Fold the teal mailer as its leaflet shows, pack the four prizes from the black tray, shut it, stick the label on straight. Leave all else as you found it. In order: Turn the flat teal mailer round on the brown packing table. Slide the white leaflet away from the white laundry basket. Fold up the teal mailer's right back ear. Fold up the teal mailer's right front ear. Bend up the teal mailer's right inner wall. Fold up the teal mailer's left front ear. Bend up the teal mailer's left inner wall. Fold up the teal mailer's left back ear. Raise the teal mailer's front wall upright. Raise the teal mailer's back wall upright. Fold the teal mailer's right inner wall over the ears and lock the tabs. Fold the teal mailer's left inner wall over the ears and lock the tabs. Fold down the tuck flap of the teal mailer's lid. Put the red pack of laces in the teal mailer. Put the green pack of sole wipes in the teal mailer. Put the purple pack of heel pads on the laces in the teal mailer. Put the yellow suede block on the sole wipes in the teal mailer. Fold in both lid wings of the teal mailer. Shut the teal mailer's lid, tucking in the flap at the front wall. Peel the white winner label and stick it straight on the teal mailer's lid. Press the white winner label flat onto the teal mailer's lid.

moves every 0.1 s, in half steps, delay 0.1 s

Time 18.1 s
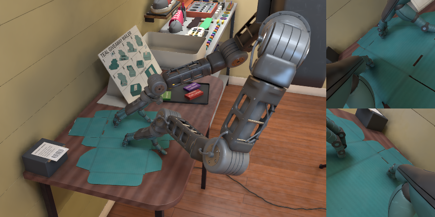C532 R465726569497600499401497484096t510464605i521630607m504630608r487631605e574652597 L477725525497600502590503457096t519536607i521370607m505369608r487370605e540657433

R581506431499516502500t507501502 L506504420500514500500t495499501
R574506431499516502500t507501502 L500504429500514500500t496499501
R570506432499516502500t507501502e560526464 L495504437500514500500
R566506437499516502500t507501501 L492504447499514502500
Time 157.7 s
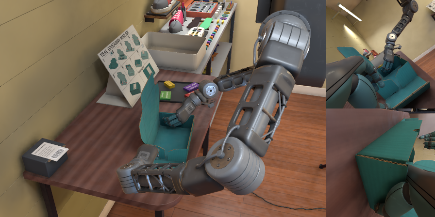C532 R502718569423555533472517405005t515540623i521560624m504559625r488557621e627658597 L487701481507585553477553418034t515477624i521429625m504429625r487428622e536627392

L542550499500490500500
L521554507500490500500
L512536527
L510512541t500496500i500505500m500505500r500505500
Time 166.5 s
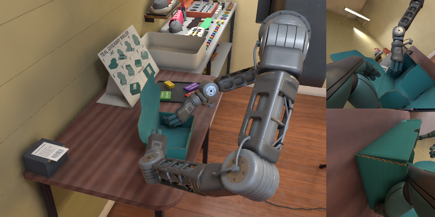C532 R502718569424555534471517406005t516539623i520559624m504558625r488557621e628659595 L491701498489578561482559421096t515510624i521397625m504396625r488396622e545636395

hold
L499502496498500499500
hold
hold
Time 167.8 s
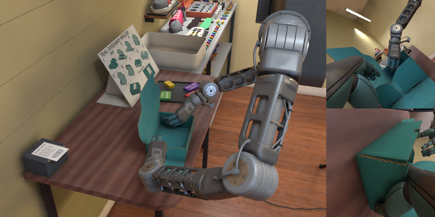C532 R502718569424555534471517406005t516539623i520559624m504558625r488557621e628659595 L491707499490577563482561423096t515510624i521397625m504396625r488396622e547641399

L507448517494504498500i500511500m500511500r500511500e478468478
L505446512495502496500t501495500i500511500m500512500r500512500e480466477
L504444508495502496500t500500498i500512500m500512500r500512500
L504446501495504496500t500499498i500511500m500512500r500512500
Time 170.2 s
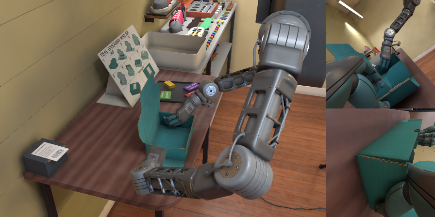C532 R502718569424555534471517406004t516539623i520559624m504558625r487556621e628659595 L493708488505584553481553417027t515472624i521430625m504431625r488432622e541633394

L501500496496500499500t500498501i500504501m500505500r500505500
Lt500496500m500506499r500505500
L501500496497500501500i500505500m500505500r500505500
L501498498t500495500i500507500m500505500r500506500
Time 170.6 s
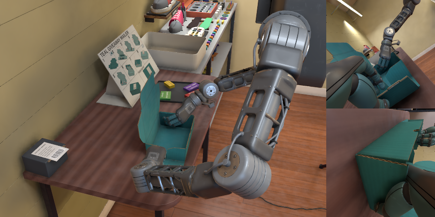C532 R502718569424555534471517406004t516539623i520559624m504558625r487556621e628659595 L493708488505585552481552416018t515469624i521435626m504438625r488438622e540633394

L501498498497500501500t500496500i500507499m500504500r500506500
Lt500496500i500506500m500505500r500506500
L499500496498500499500t500495500i500506500m500505500r500506500
L499500496498500499500t500495500i500505500m500505500
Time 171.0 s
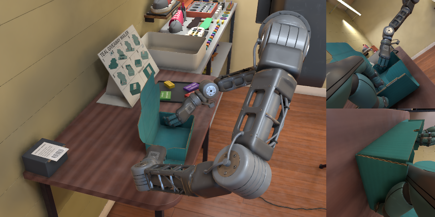C532 R502718569424555534471517406004t516539623i520559624m504558625r487556621e628659595 L493708488504586551481550416007t515465625i521442626m504443625r488446622e540632394

L499500496497500501500t500495500i500506500m500505500
L501500498497500501500t501491497i500505498m500501499r500503499
Lt502479491i499511495m500504497r501505498
L499498497498500499500t504469484i499516491m500507495r501506497
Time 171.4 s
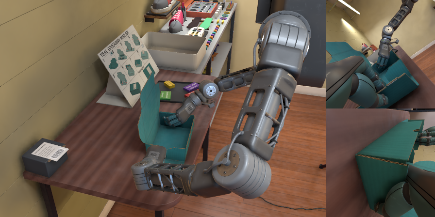C532 R502718569424555534471517406004t516539623i520559624m504558625r487556621e628659595 L493708488504587549480549415000t515462625i521448626m504447625r487448622e540632394

Lt504469484m500508496r501507497
Li500518492m501509496
L499500497
hold
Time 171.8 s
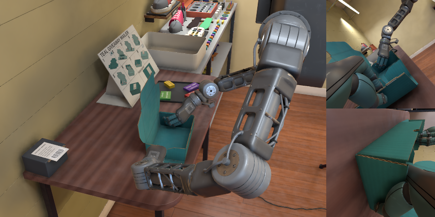C532 R502718569424555534471517406004t516539623i520559624m504558625r487556621e628659595 L493708488504587549480548415000t515460624i520448625m504448624r487448622e540632393

L503498499498500499500t503469484i498517492
L504484508489500501500
L504470520480500504500
L506460533475498507500
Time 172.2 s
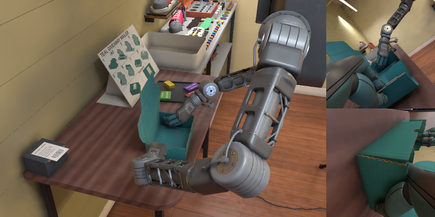C532 R502718569424555534471517406004t516539623i520559624m504558625r487556621e628659595 L493706489503590544479543412000t515461624i520449625m505448625r487448622e539630393

L508454542471498506500
L509454551469500505500
L511460558468500507500
L514468563468500507500
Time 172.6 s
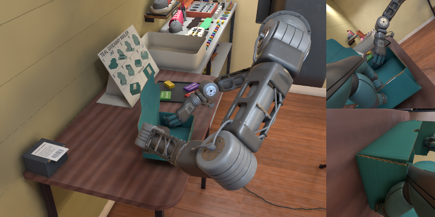C532 R502718569424555534471517406004t516539623i520559624m504558625r487556621e628659595 L495698496499597525478524406000t515460624i519449625m505448625r487448623e531623392

L513476565467498506500r502508496
L513486565467498504500
L512492561471498506500
L508496536484498505500
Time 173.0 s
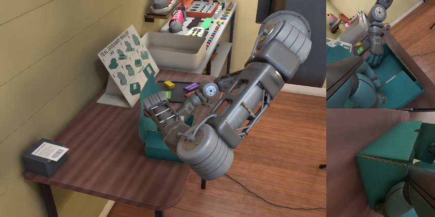C532 R502718569424555534471517406004t516539623i520559624m504558625r487556621e628659595 L498693511493600498477496403000t515460624i519448625m505448625r488447623e521626403

L503500511
L499502497500498500500
hold
hold
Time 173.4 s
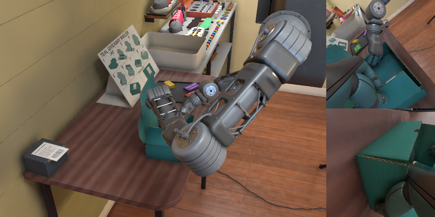C532 R502718569424555534471517406004t516539623i520559624m504558625r487556621e628659595 L499693514491599493478491403000t515460624i519448625m505447625r488447623e518629409

L499498497t502478491i500512495m500506497r500506497
L499496497t500493498i500504499m500502499r500502499
L500492500t500501500i500499500m500499500r500499500
L497488495503498499500t500503500i500497500m500497500r500497500
L491474474515498500500t500505499i500494499m500494499r501495500
L486462452527498500500t500517499i500481499m500485499r500478500
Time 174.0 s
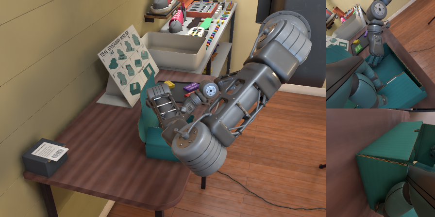C532 R502718569424555533471517406004t516539623i520559624m504558625r487556621e628659596 L499692514491599493478492403002t515463624i519446626m504446625r488445623e518628408

L483468434532498500500t500526500i500476500m500476500r501476499
L479480428534498500500t500519500i501480500r500483498
L476496423534498500500t500509500r500492498
L472512422533496502500
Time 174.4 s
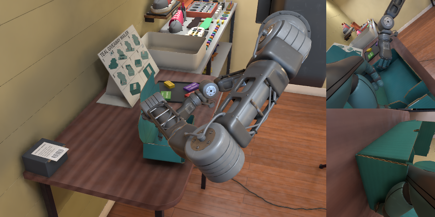C532 R502718569424555534471517406004t516539623i520559624m504558625r487556621e628659595 L495685503491598516479514403047t515485624i520423625m504423625r488422622e526618393

L474528423531496501500
L477540426532498500500
L480552437534498500500
L484564451533498502500
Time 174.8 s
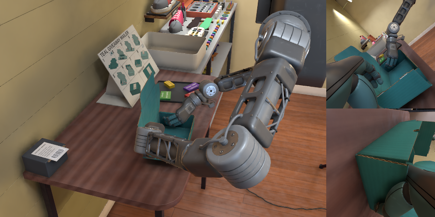C532 R502718569424555534471517406004t516539623i520559624m504558625r487556621e628659595 L489689488491592539481537409052t515487624i520420625m504420625r488419621e536615385

L493576477533498502500
L499578496531498501500e538598552
L503552503518498502500
hold
